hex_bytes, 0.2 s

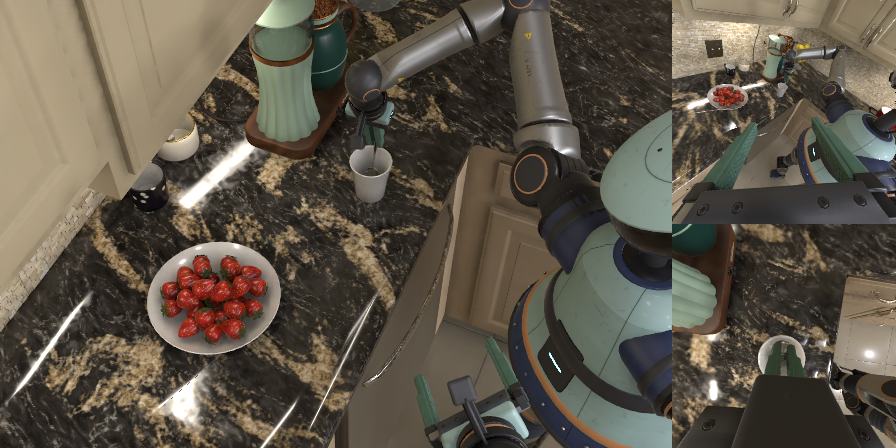R 55 1278 1176, 10 95 28, 93 0 -36, 7. L 125 918 490, -10 49 87, 87 -37 31, 80. Camera 2330, -1 80 61, 100 2 0

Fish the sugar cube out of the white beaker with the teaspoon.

7918057E280390F801FFF800800800800800800000
